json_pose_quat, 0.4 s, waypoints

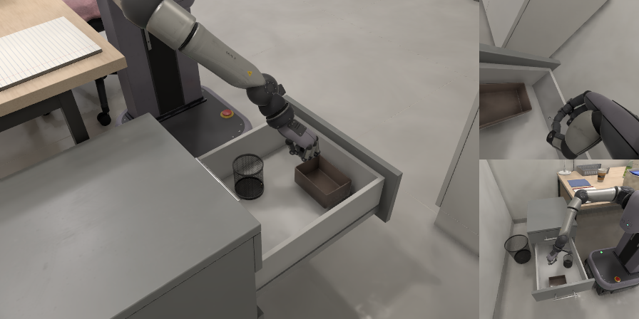R 590 20 485, 0 0 -100, 91 42 -1, 0, tips 14 32 90, 16 44 91, 6 38 54, -8 35 49. Camera 1141 -521 1213, -61 40 -69, 59 80 -6
{"arm": {"position": [0.590, 0.020, 0.485], "rotation": [0.001, -0.539, -0.842, 0.002], "gripper": 0.000, "thumb": [0.014, 0.032, 0.090], "index": [0.016, 0.044, 0.091], "middle": [0.006, 0.038, 0.054], "ring": [-0.008, 0.035, 0.049]}}

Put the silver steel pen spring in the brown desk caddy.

{"arm": {"position": [0.582, 0.110, 0.378], "rotation": [0.001, -0.503, -0.865, -0.001], "thumb": [0.015, 0.035, 0.089], "index": [0.017, 0.041, 0.089]}}
